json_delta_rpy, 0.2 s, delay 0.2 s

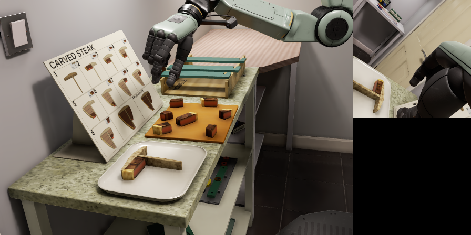R 496 343 179, 23 35 -91, 15 91 39, 29, tips 20 23 149, 20 89 150, 8 53 89, -13 48 80. Camera 156 1116 437, 35 -85 -39, -93 -35 -7

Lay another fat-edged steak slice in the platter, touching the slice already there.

{"arm": {"position": {"x": -1.6, "y": -17.4, "z": -6.0}, "rotation": {"roll": -3.8, "pitch": -2.6, "yaw": 6.8}}}
